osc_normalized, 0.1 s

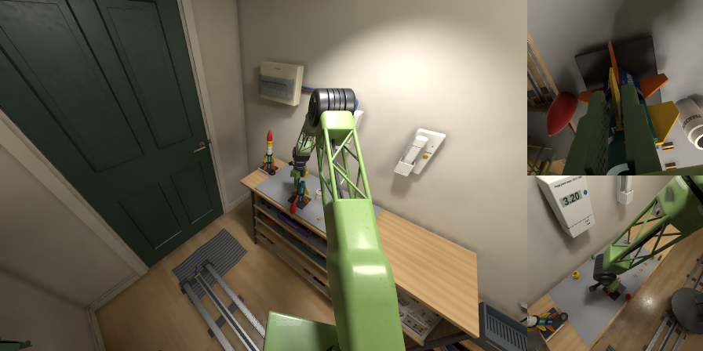R 931 156 137, 0 0 -100, 85 -52 0, 14. Base. Camera 25 211 931, 76 14 -63, 18 -98 0

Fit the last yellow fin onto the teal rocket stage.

[-0.004, -0.007, 0.124, 0.000, -0.001, -0.007, 0.73, 0.000, 0.000, 0.000]
